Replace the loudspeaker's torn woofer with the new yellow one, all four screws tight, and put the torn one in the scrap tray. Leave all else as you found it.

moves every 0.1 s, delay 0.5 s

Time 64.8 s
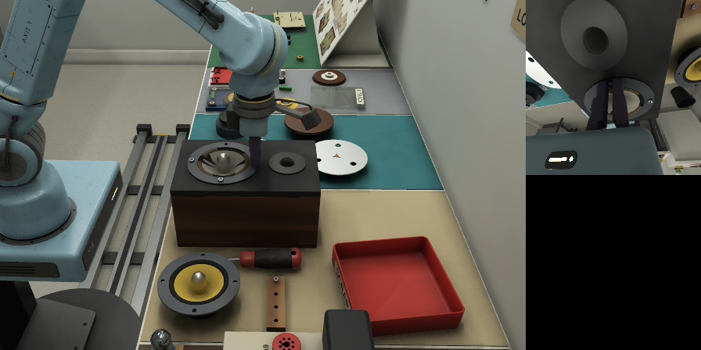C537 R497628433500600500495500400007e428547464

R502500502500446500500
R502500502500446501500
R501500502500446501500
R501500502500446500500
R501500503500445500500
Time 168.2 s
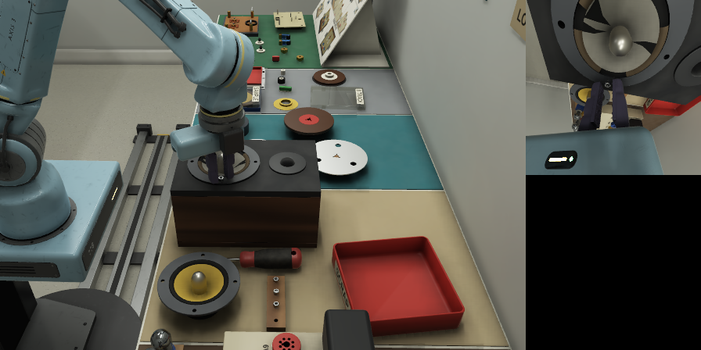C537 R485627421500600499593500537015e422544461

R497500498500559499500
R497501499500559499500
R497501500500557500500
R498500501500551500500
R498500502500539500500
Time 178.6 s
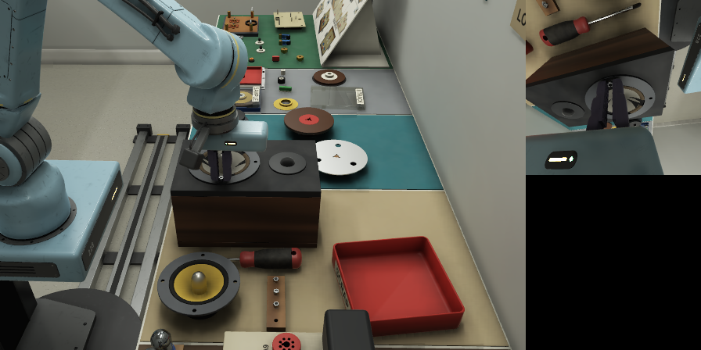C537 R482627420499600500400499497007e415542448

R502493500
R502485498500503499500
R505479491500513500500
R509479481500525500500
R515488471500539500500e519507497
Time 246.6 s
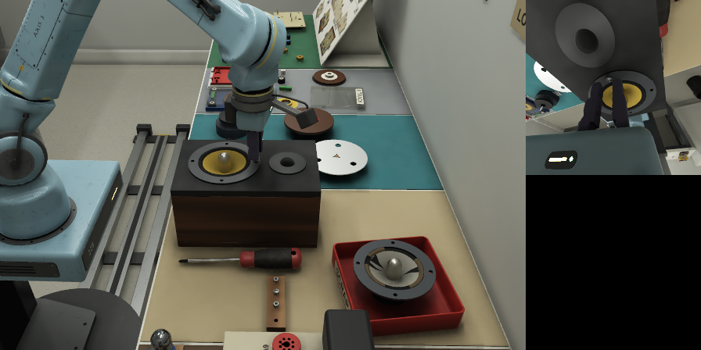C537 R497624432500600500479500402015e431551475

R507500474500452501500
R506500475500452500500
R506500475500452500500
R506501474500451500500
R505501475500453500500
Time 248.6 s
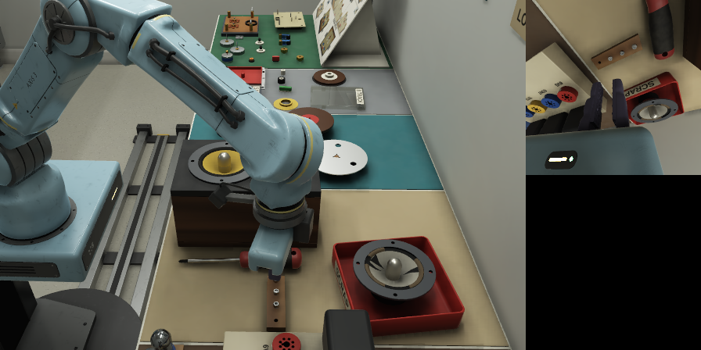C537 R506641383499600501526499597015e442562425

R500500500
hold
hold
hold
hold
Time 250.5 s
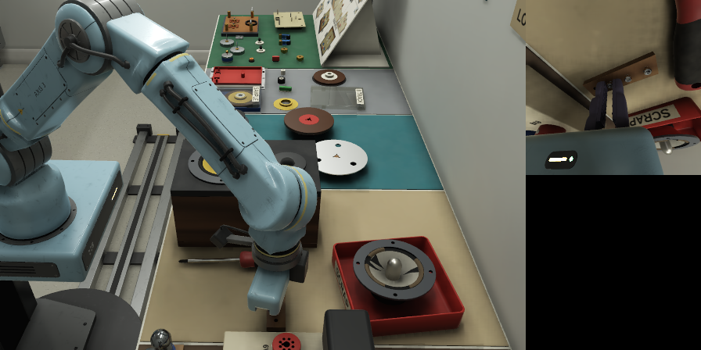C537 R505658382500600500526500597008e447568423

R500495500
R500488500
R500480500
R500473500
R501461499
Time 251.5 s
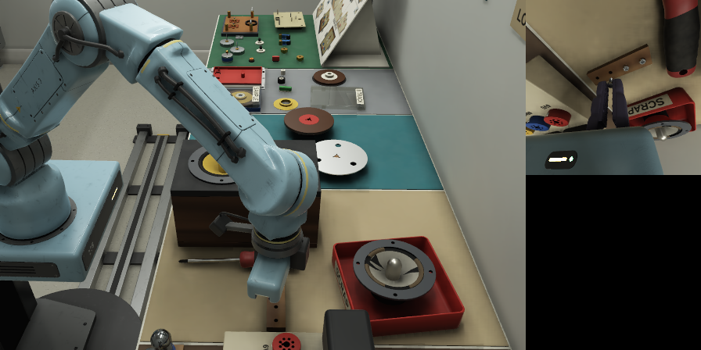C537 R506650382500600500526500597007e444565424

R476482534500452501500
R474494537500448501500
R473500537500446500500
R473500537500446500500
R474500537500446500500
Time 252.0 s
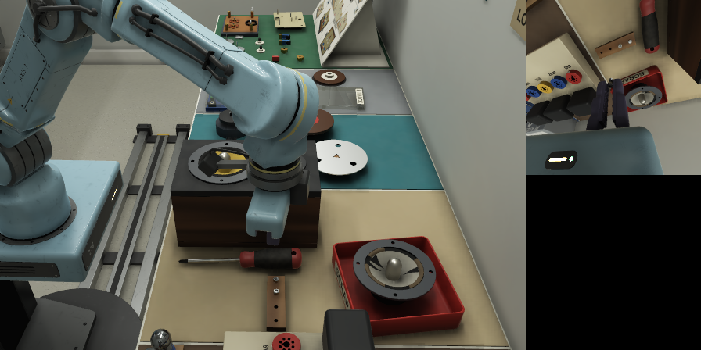C537 R503622385501600500511500599007e436557428

R474500536500446500500
R475500536500446501500
R475499535500446501500
R475499536500446501500
R477500534500449500500
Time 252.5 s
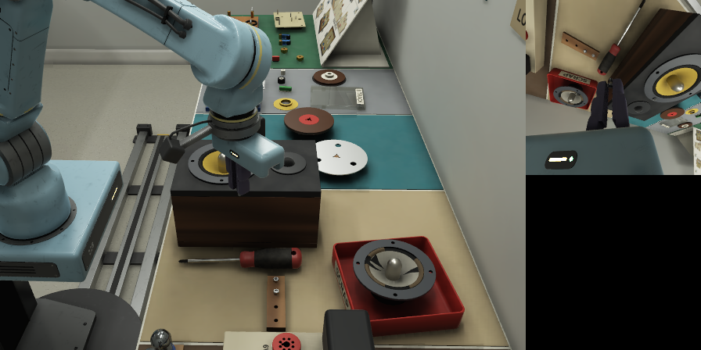C537 R490618404500600500425500566007e418545436

R482505528501457500500
R486509520501469500500
R493512510500484500500
R498513504
R501509501
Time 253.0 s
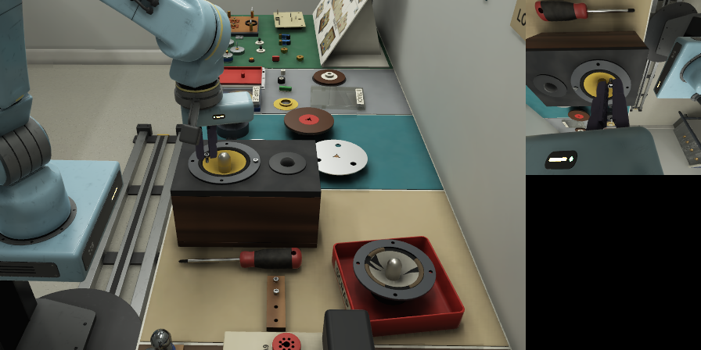C537 R476618424500600499404500472007e403539446

hold
R500500500500500500500
R500500499
hold
hold
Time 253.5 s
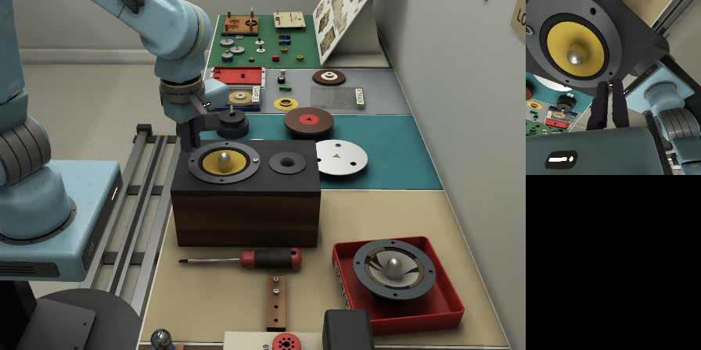C537 R469623433500600499429500430007e398537450

hold
R500501500
R499503501
R499505501
R500505500
R500504500
R500503500
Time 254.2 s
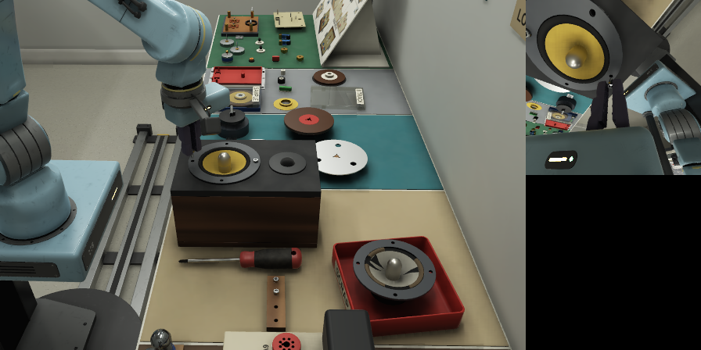C537 R470623433500600500428500430007e398537450

R500502500
R500502499
hold
R500502500
R500503500
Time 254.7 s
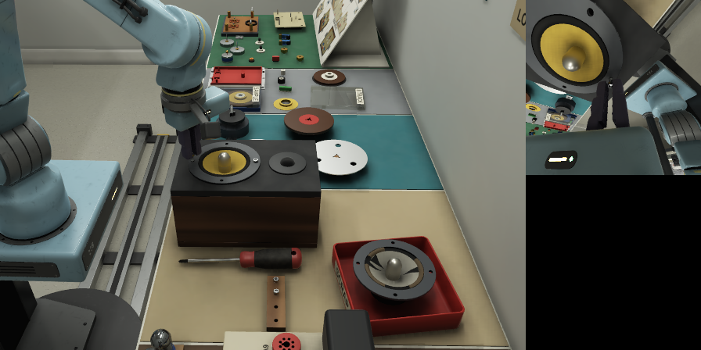C537 R469626433500600500428500430007e399538449

R500503500
R500503500
R500503500
R500502500
R500500500
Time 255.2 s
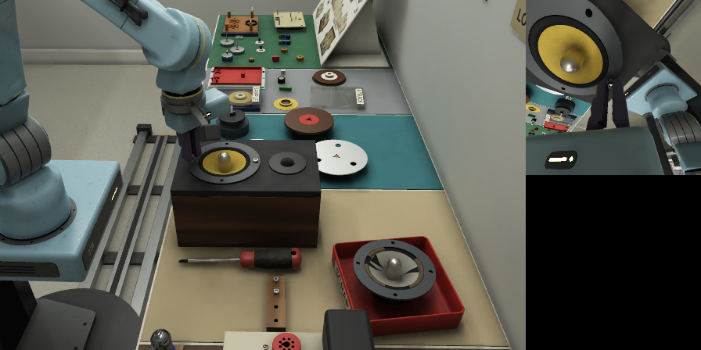C537 R469627433500600500428500430007e399538449

hold
hold
hold
hold
hold
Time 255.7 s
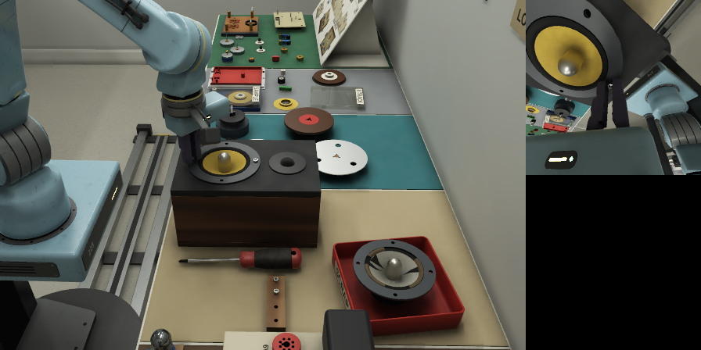C537 R469628433500600500428500430007e399538449

R499500501501520500500
R499501501501541500500
R499501501501550500500
R499501502500550500500
R499501502500549500500
R500501502500550500500
R500501502500550500500
R500501502500549500500
R501501502501550500500
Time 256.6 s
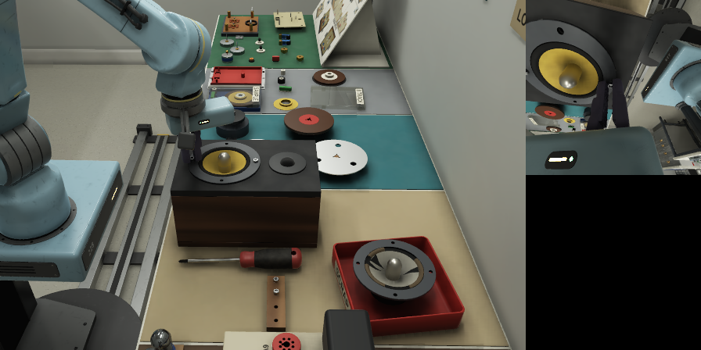C537 R469628433500600501404500472007e399538449

R501501502501550500500
R501501502500550500500
R501501501500549500500
R501501501501550500500
R502501501501550500500
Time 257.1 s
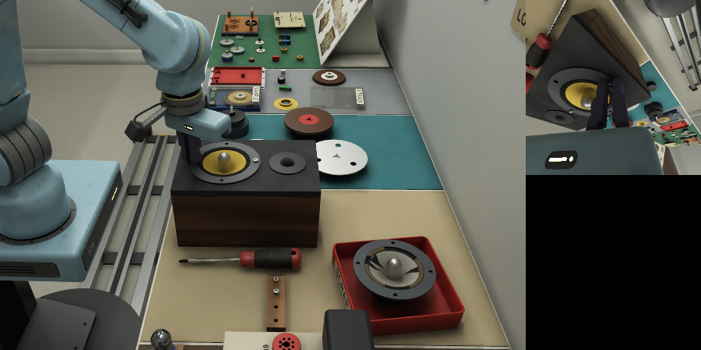C537 R469628434500600500420500559008e399538450

R502501501501549500500
R502501500501550500500
R501501500501550500500
R501501500501550501500
R501501500501550501500
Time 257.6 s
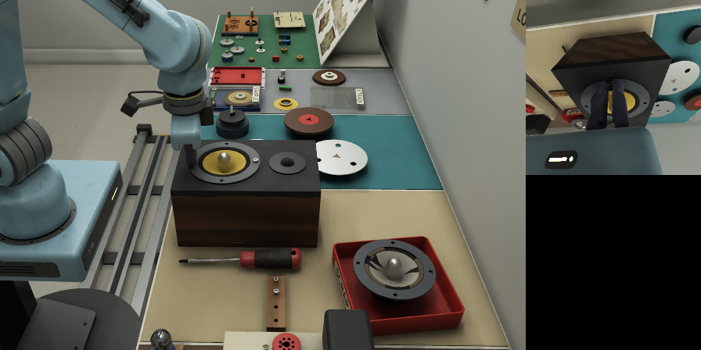C537 R470628435501600500500500600008e400538451

R501501499501549500500
R501501499500549500500
R501501499500550500500
R500501499501551500500
R500501499501552499500
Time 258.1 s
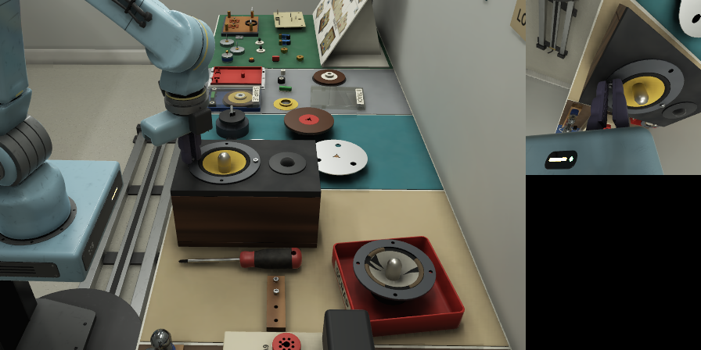C537 R471628434500600500580500560008e401538451

R500501499501553499500
R499501499500551500500
R499501499500551500500
R499501499501551499500
R499501500501550499500
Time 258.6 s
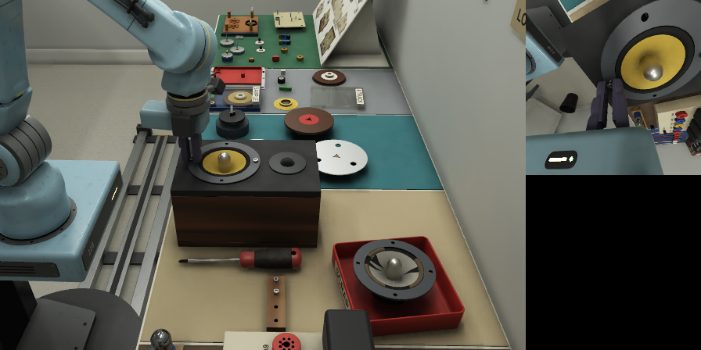C537 R471628434500600499596500472008e402538452

R499501500500549500500
R499501500500546500500
R499501500500529500500
R500501500500510499507
hold
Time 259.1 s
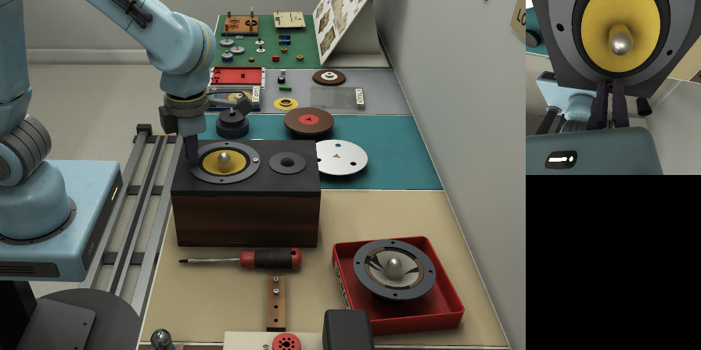C537 R470628433500600500531500405008e402538453

R500500500500500500500
hold
hold
hold
R500500500500493500500
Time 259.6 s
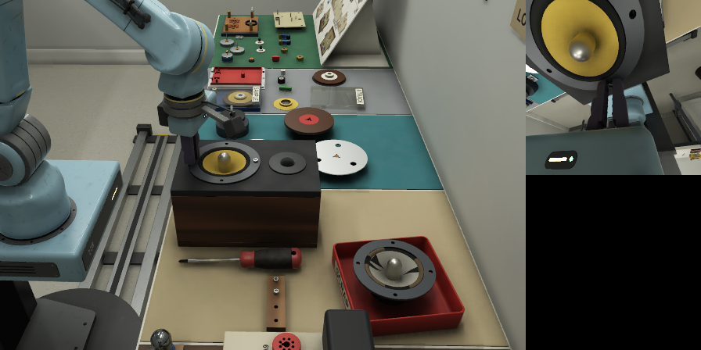C537 R470628433500600500469500405009e401538453

R500499499500484500500
R501499499500470500500
R502500499500458500500
R502500500500451500500
R503500501500449500500
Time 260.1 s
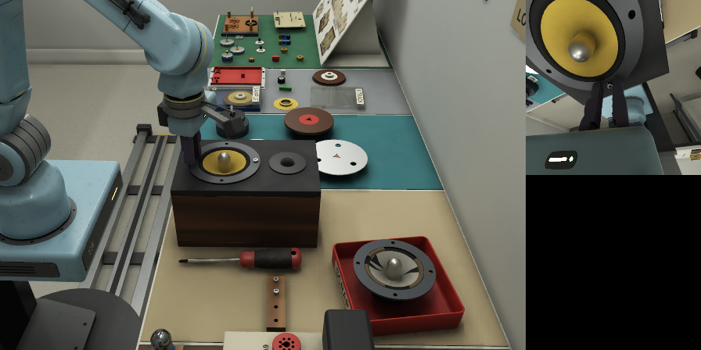C537 R470628433499600500470500405015e401538453

R503500501500448500500
R503500502500448501500
R501500502499448500500
R501500502499448500500
R501500502500448500500
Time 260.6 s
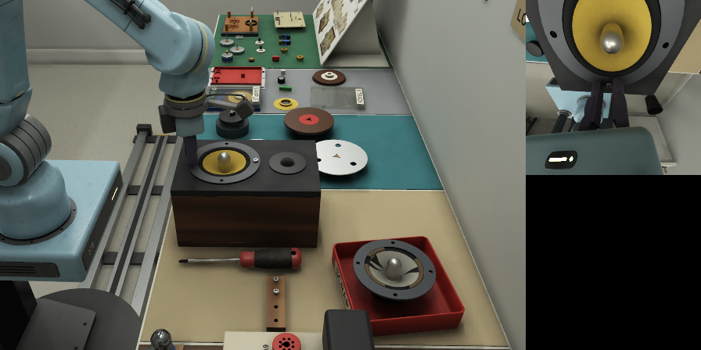C537 R470628433500600500538500407015e402538453

R501500503500448501500
R499500503499448500500
R499500503500448500500
R499500502500450500500
R499501502500451500500
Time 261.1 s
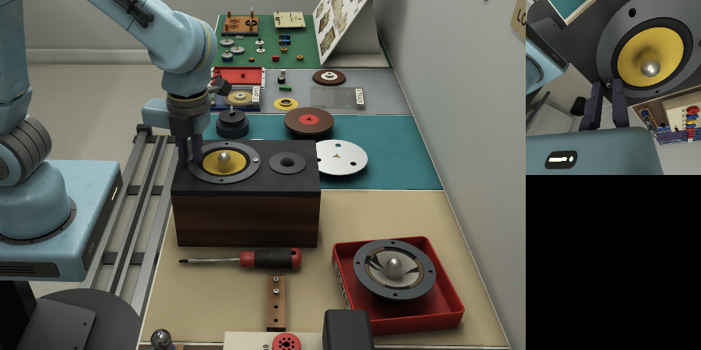C537 R471628434500600500598500480015e402538452

R497500502499450500500
R497500502499450500500
R498500501500451500500
R498500500500450500500
R497500500500450500500
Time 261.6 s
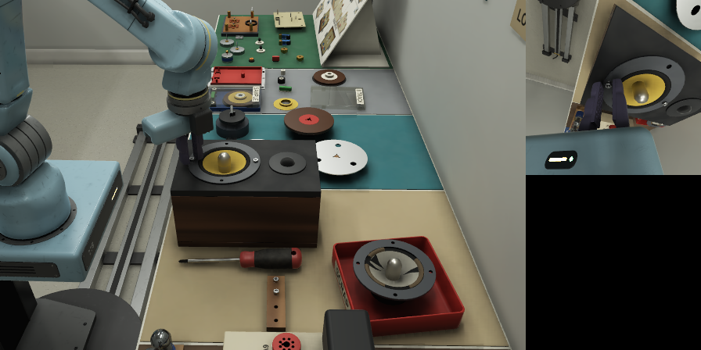C537 R471628435500600500573500568015e401538452

R497500500499450500500
R497500499499450500500
R498500498500450500500
R498500498500450500500
R499500498500450500500
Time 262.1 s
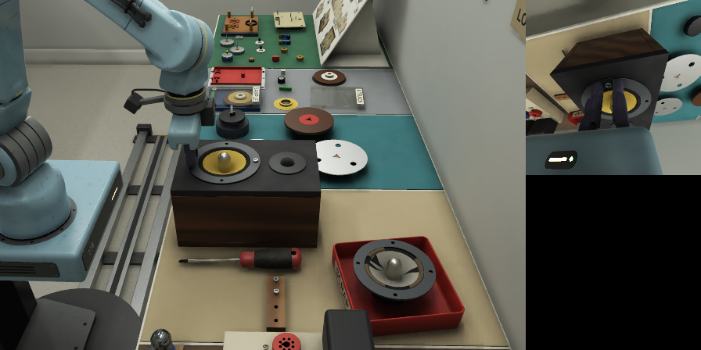C537 R470628436501600500489500599015e400538451

R499500497500450500500
R499500497500450500500
R500500498500450500500
R500500497499450500500
R501500497500452500500e500500494
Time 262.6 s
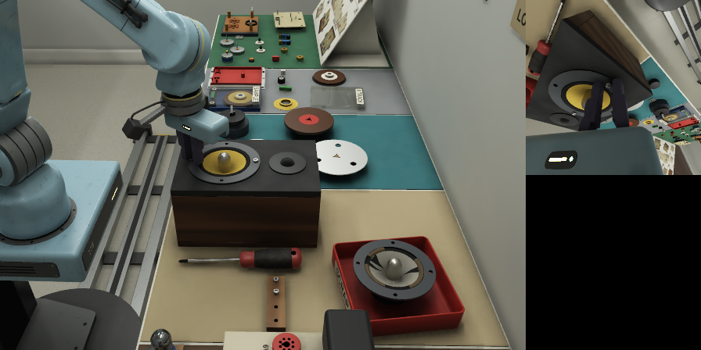C537 R469628435500600500414500551015e399538451

R502500499500455500500
R503500499500468500500
R502500501500485500492
hold
hold
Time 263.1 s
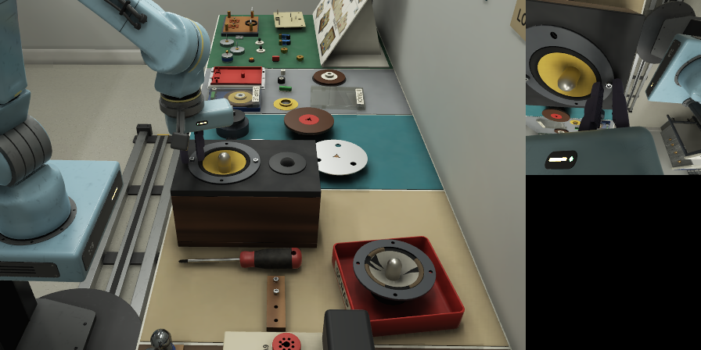C537 R468628433500600500408500461015e399538450

hold
R500500500500500500497
hold
hold
hold
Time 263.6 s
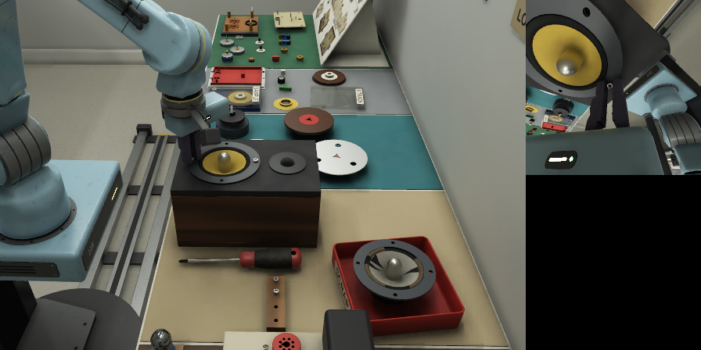C537 R469628433499600500429500430008e400538449

R500500501500521500500
R499500502500542500500
R500500502500550500500
R500500502501550499500
R500500502501549499500
R500500502500549500500
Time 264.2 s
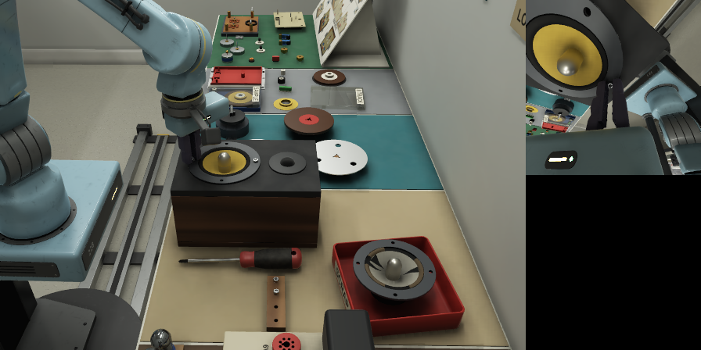C537 R469628433500600500429500430008e400538449

R501500502500550500500
R501500502500550500500
R501500501500550500500
R501500501500549500500
R501500501500550500500
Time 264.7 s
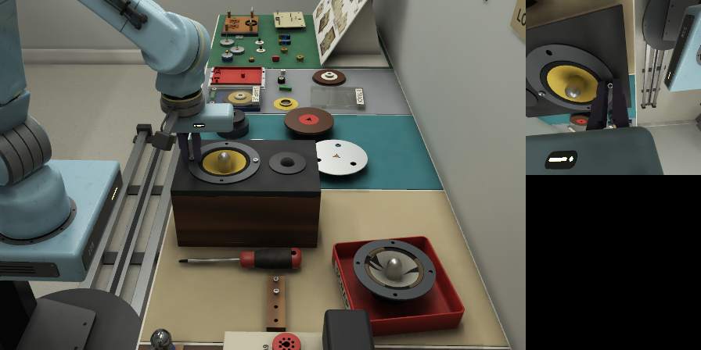C537 R469628434500600501400500508008e399538450

R501500501501550500500
R501500501501550500500
R501500500500550500500
R501500500500550500500
R501500500501550500500
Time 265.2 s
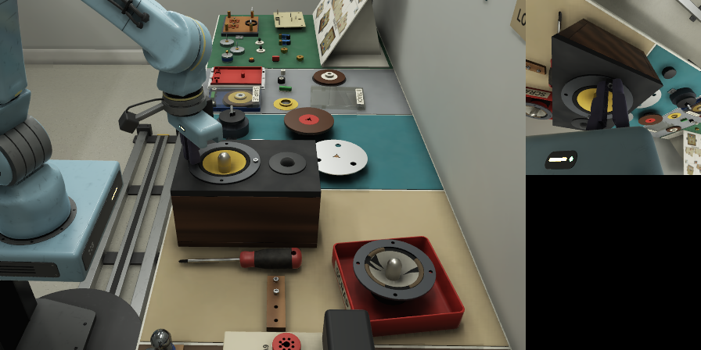C537 R469628435501600500446500584008e400538451

R501500500501550500500
R501500499501550500500
R501500499501550500500
R500500499501550500500
R500500499501550500500
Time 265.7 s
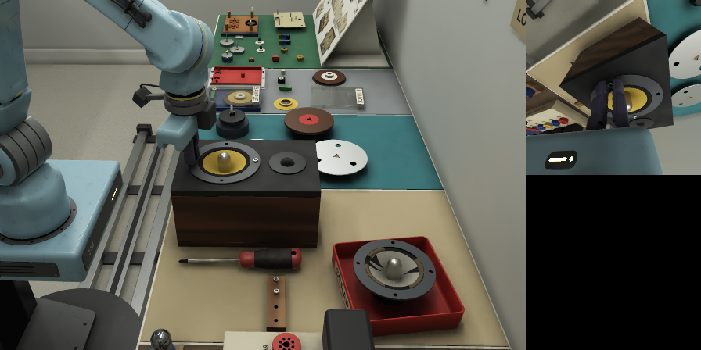C537 R470628435501600499536500593008e400538451

R500500499501549500500
R500500499501549500500
R500500499500549500500
R499500499500550500500
R499500500501549500500
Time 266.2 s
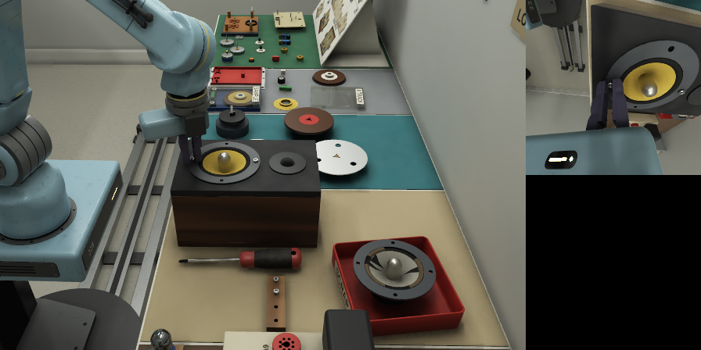C537 R471628434500600499596500527008e401538452

R499500500501550499500
R499499500500550499500
R499499500500550500500
R499499500501549500500
R499499501501549499500
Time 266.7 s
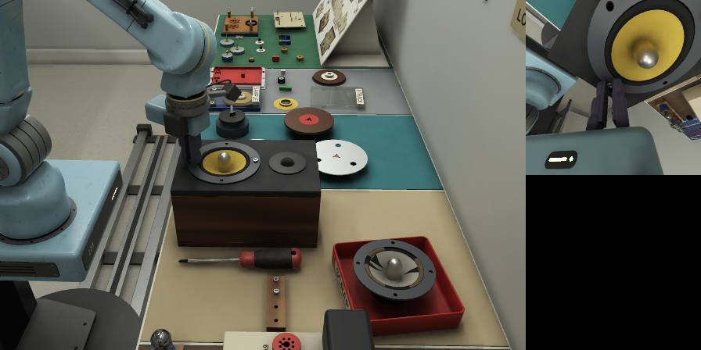C537 R471628433500600499580500439008e402538452

R499499501500533499500
R500499500500514499507
hold
R500499500500500500500
R500500501
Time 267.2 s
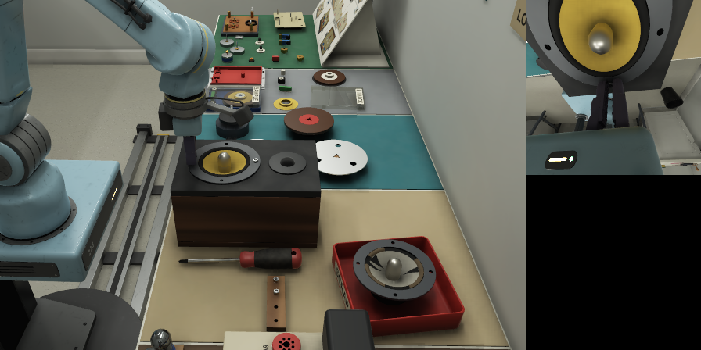C537 R470628433499600500499500400008e402538453

hold
hold
R500500499500493500500
R500500498500484500500
R501500498500470500500
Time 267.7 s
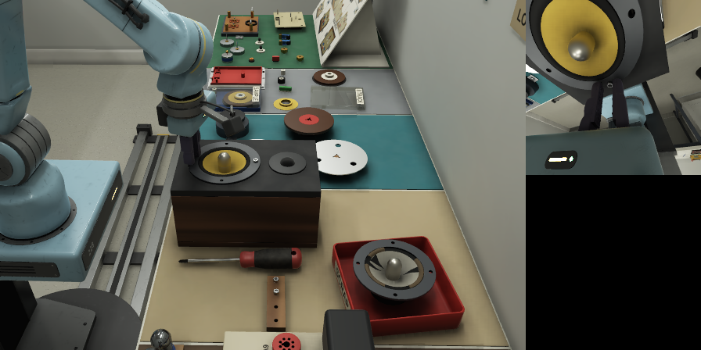C537 R469628433500600500469500405015e401538453

R502501500500458500500
R503501500500451500500
R503500501500449500500
R503500501500448500500
R502500502499448500500
R502500502499448500500
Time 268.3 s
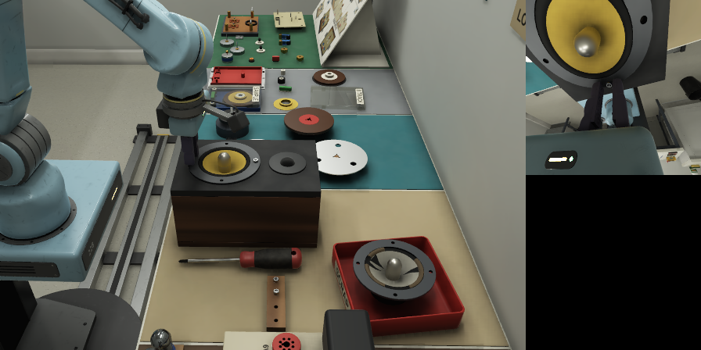C537 R470628432500600500493500400015e401538453

R501500502500449501500
R501500502500449501500
R501500503500448500500
R500499503499448500500
R499500503499449500500
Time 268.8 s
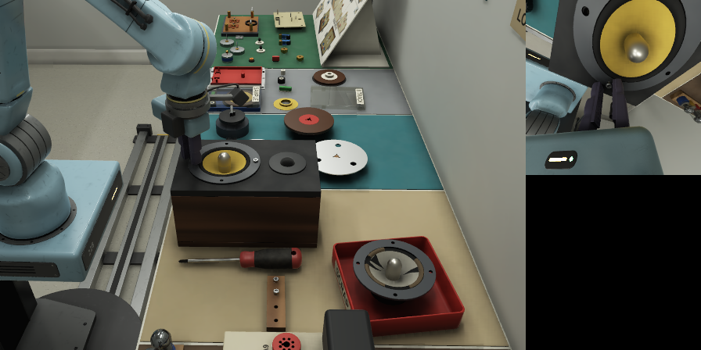C537 R471628433500600500577500436015e402538452

R498500502500450500500
R498500502500450500500
R498500502500450500500
R498500502499450500500
R497500501499451500500
